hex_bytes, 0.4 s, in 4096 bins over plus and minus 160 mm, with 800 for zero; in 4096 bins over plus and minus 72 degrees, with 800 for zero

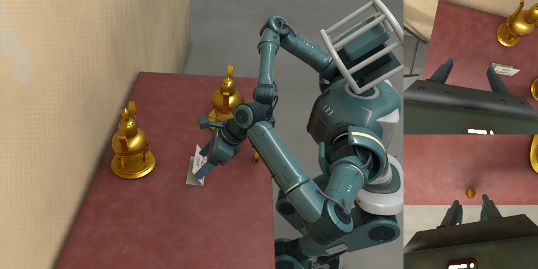R 198 937 1071, -1 100 0, -12 0 99, 52. L 1 760 791, -55 83 7, 14 0 99, 78. Base. Camera 1021, 0 64 77, 100 0 0

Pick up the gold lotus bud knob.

80C80AA008027F27F286A8008008008008008004A0800800800
